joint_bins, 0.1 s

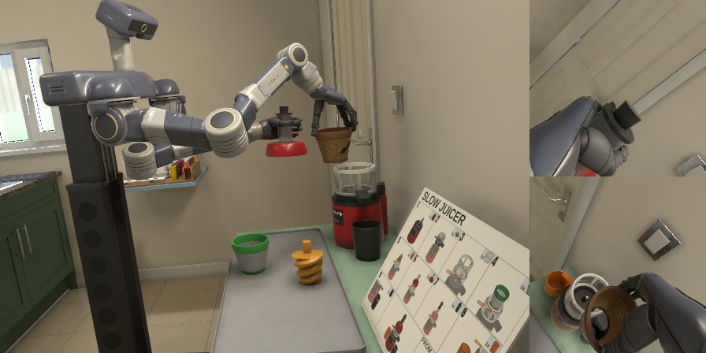R joints 10 85 -51 65 53 -86 18, 635 -27 371, 1 0 -100, 91 42 1, 96, tips 14 -12 123, 21 104 124, 4 104 125, -12 100 122, -28 100 104. L joints -90 66 98 120 -16 -5 39, 536 176 388, 98 -17 0, -17 -98 -4, 5, tips 14 -28 122, 18 -51 123, 4 -45 121, -12 -50 122, -29 -52 107. Torso joints 593. Base. Camera 559 -1257 502, -11 97 -20, 99 9 -10

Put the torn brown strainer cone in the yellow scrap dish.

132 127 128 134 128 126 133 229 128 128 128 128 128 128 128 128 128 128 128 128 128 128 128 128 128 128 128 128 128 128 0 128 128 128 128 128 128 128 128 128 128 128 128 128 128 128 128 128 128 128
